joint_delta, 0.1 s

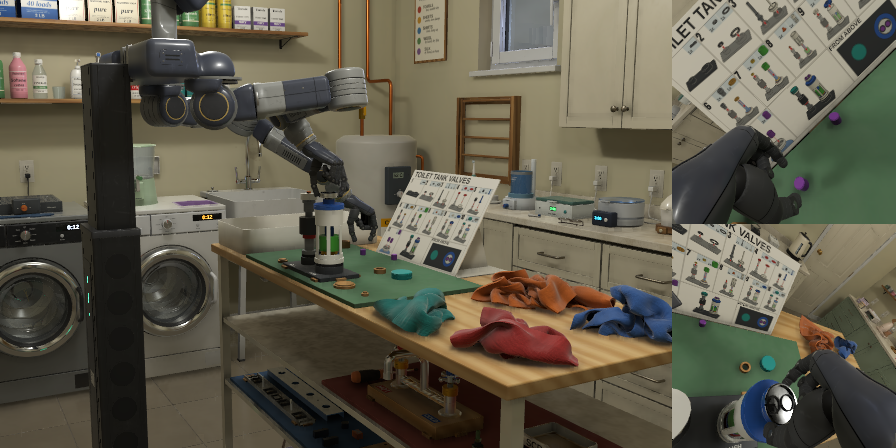R joints 19 97 -98 110 62 -100 123, 441 -78 241, 0 0 -100, 84 -53 0, 32, tips 16 15 124, 15 79 125, 7 45 63, -10 43 56, -22 42 50. L joints 20 83 -123 55 74 -27 45, 670 139 68, 0 0 -100, -98 19 0, 21, tips 15 -21 124, 15 -72 125, 6 -43 74, -10 -40 66, -22 -39 60. Torso joints 705. Base. Camera -468 -1840 451, 46 87 -15, 88 -47 0

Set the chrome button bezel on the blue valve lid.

R599519494574442660295505t499496500i500503500m500500500r500499501l500500500 L500501500502499499502500t500500500i500500500m500500500r500500500l500500500 B500500500
